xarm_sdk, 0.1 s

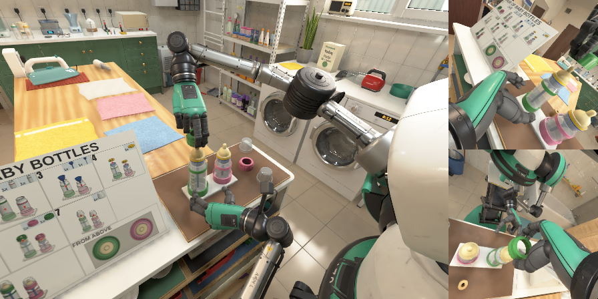R 528 -96 1102, 0 1 -100, -85 53 0, 50, tips 15 13 124, 24 78 125, 6 78 125, -10 42 56, -22 41 51. L 453 -71 954, 78 -52 -34, -56 -83 0, 70, tips 15 -4 125, 24 -89 126, 6 -90 126, -10 -40 66, -21 -39 60. Base. Camera 198 234 1420, 46 -64 -61, -78 -62 6
right.set_servo_cartesian([528.0, -96.0, 1102.2, 179.9, 0.7, -122.3])
right.set_gripper_position(447)
right.move_thumb(14.8, 12.7, 124.3)
right.move_index(24.2, 78.4, 125.1)
right.move_middle(6.1, 78.0, 124.9)
right.move_ring(-9.7, 42.2, 56.4)
right.move_little(-21.9, 41.4, 50.9)
left.set_servo_cartesian([453.0, -70.5, 954.4, -179.8, -70.2, -33.9])
left.set_gripper_position(622)
left.move_thumb(15.2, -4.2, 124.7)
left.move_index(23.7, -89.2, 125.6)
left.move_middle(5.8, -89.6, 125.8)
left.move_ring(-9.9, -40.4, 66.1)
left.move_little(-21.0, -39.5, 59.6)
base.move(0.0, 0.0, 0.0)

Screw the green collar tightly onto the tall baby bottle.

right.set_servo_cartesian([531.5, -99.6, 1096.1, 180.6, 0.6, -120.4])
right.set_gripper_position(314)
right.move_thumb(16.2, 36.7, 120.3)
right.move_index(22.6, 66.4, 123.2)
right.move_middle(6.0, 65.6, 121.9)
right.move_ring(-9.8, 42.3, 56.3)
right.move_little(-21.2, 40.6, 51.4)
left.set_servo_cartesian([477.5, -67.5, 954.0, -179.8, -70.2, -29.4])
left.set_gripper_position(625)
left.move_thumb(15.3, -3.9, 124.7)
left.move_index(23.8, -89.0, 125.6)
left.move_middle(5.8, -89.8, 125.8)
left.move_ring(-10.2, -40.4, 66.3)
left.move_little(-20.6, -39.5, 59.6)
base.move(0.0, 0.1, 0.0)
